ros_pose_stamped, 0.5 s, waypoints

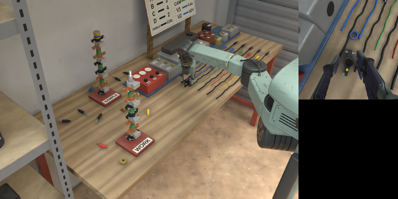R 898 -300 754, 19 -32 -93, -81 -59 4, 42. Base. Camera -54 735 1674, 62 -50 -61, -63 -78 0
pose: {position: {x: 0.8984, y: -0.3003, z: 0.7538}, orientation: {x: 0.876, y: -0.443, z: 0.162, w: 0.103}}
gripper: {position: 0.0422}
base: {forward: 0.0000, left: 0.0000, turn_left: 0.000}

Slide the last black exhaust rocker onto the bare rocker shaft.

pose: {position: {x: 0.8986, y: -0.3002, z: 0.7483}, orientation: {x: 0.876, y: -0.443, z: 0.164, w: 0.102}}
gripper: {position: 0.0242}
base: {forward: 0.0001, left: -0.0005, turn_left: 0.000}
